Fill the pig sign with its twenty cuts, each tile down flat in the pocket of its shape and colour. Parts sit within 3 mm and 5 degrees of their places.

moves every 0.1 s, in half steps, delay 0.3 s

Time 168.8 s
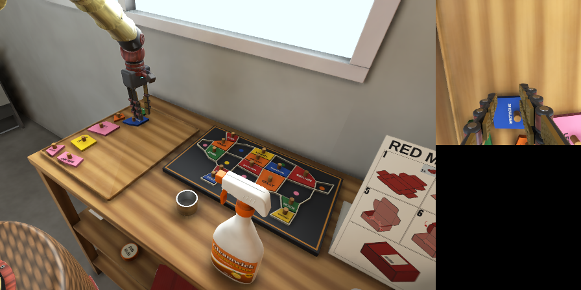C539 R427632458501600500444500417034e419507369

hold
hold
hold
R501500497502500499466
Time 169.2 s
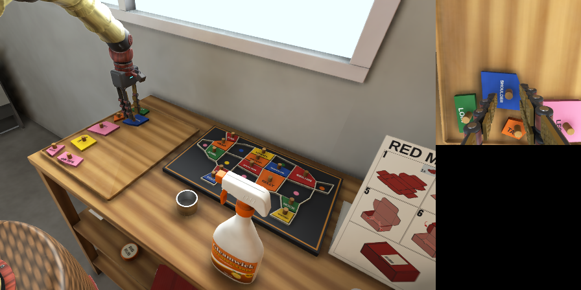C539 R418634461500600499451499413034e414510371

R501518497
R500534496
R500528496
hold
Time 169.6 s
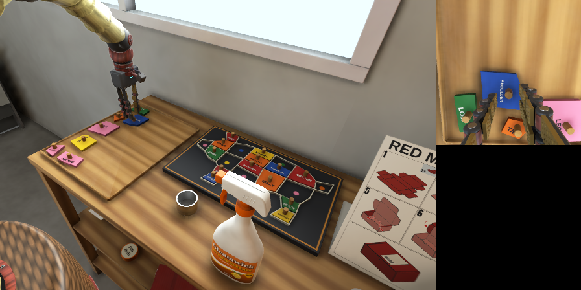C539 R418634461500600500451500413034e414510371

hold
R499494494
hold
hold
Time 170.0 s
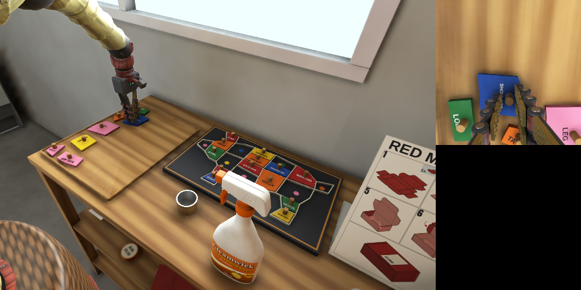C539 R418640462500600500451500413016e414513372

hold
R501484497
R501468497
R508450494500502500500
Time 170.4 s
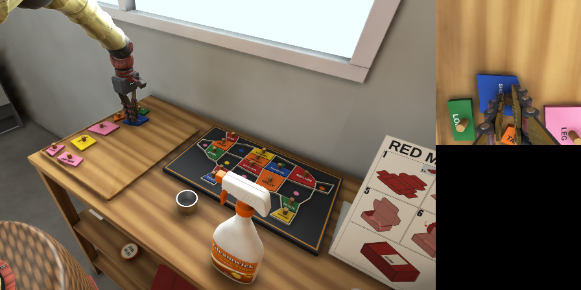C539 R418640461500600500451500413011e414513372

R517442490500508500500
R534442484500520500500
R552456475498534501500
R570474471498552501500
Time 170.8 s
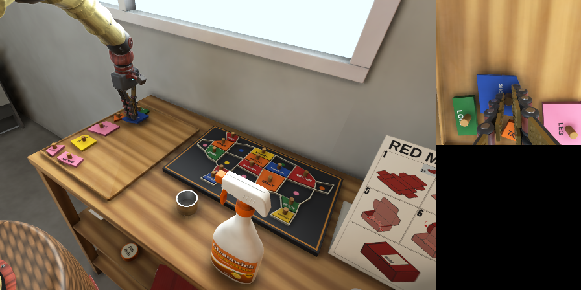C539 R419635461500600500451500413010e414510370

R582488468500564500500
R587496463500572500500
R587496463500576500500
R587494463500576500500
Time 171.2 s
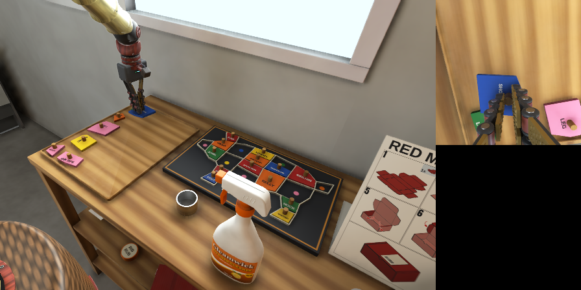C539 R429626457500600500432500427010e420503367

R587496463500576500500
R588496465500576500500
R589498463500576500500
R589496463499576498500
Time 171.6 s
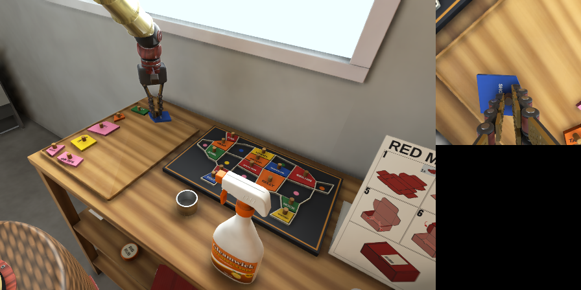C539 R447626451500600500404500472010e429500363

R587494463499576498500
R585494464500576500500
R587496463500576500500
R589496463500576500500
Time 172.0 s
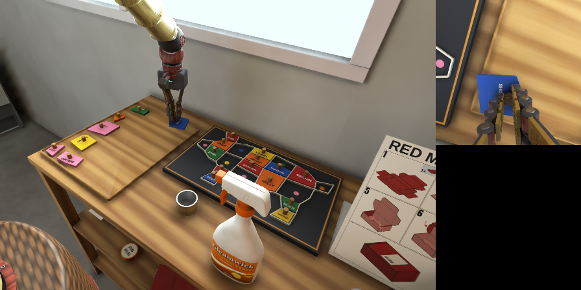C539 R466627444500600500404500527010e438499359

R588496465500576500500
R587496463502576499500
R587496463499576498500
R587496463499576498500
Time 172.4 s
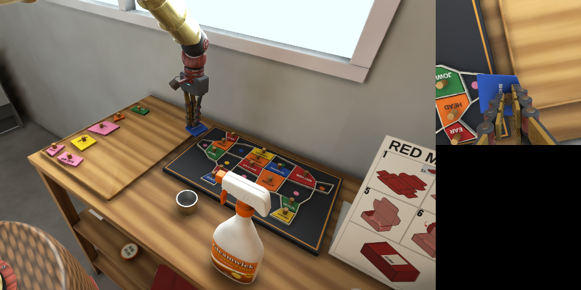C539 R484626437499600500432500573010e448499356

R587496463500576500500
R587496463502576499500
R585496464502574499500
R576500469499564498500
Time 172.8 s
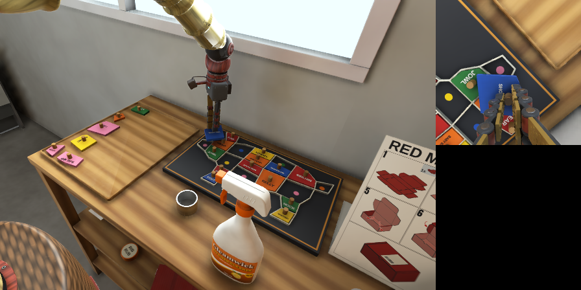C539 R502626430500600500481500598010e457501353

R561510471499550498500
R542520480499532498500
R525526488502518499500
R510524493
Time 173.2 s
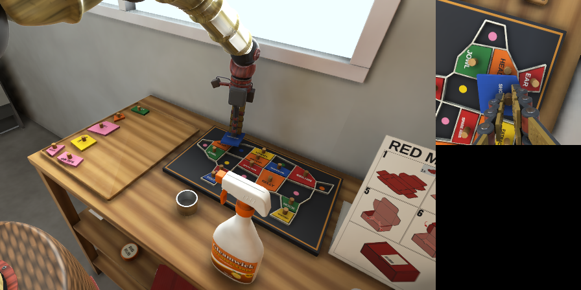C539 R520627424499600500532500595010e466504349

R502518495
R500508496
hold
R501496497500500500500
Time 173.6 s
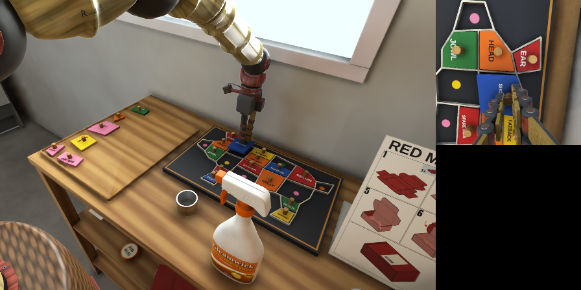C539 R526632422500600500547500588010e470509349

hold
hold
R498500496500504500500
R498504496500508500500
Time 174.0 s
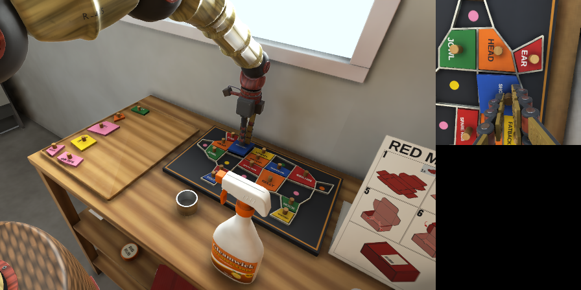C539 R527634421500600500547500588010e471510349

R500508496
R500508496
R500508496
R498508496
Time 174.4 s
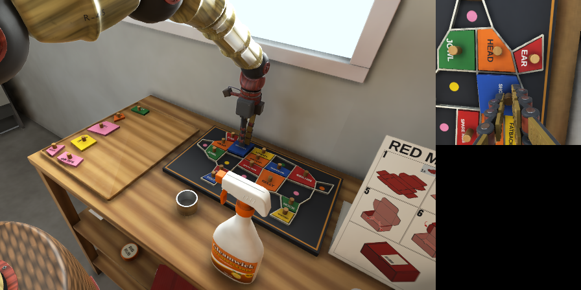C539 R526635421500600500550500587010e471511350

R498504496
R498500496
hold
hold
